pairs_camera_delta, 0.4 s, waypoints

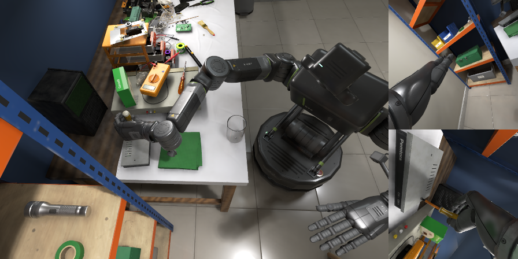R -238 -35 791, -37 -58 73, -88 47 -8, 14, tips 15 31 124, 20 59 125, 4 60 124, -12 59 121, -27 58 110. L 363 249 580, -32 61 72, 87 -11 48, 30, tips 56 -104 75, 27 -144 97, 5 -154 101, -18 -145 98, -39 -121 88. Camera 1530, -7 -51 -86

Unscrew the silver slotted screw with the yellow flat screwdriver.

R: position x=+2 y=+0 z=+3 rotation rx=-1.8 ry=-11.8 rz=-20.4 grip=-13 thumb thumb_x=+5 thumb_y=+42 thumb_z=-23 index index_x=-1 index_y=-28 index_z=-14 middle middle_x=+1 middle_y=-10 middle_z=-5 ring ring_x=+0 ring_y=-5 ring_z=-2 little little_x=+0 little_y=+0 little_z=+0 | L: position x=+0 y=+1 z=+0 rotation rx=+0.0 ry=+0.1 rz=+0.0 thumb thumb_x=+0 thumb_y=+0 thumb_z=-1 index index_x=+0 index_y=+0 index_z=+0 middle middle_x=+0 middle_y=-1 middle_z=-1 ring ring_x=+0 ring_y=+0 ring_z=+0 little little_x=+0 little_y=-2 little_z=-3
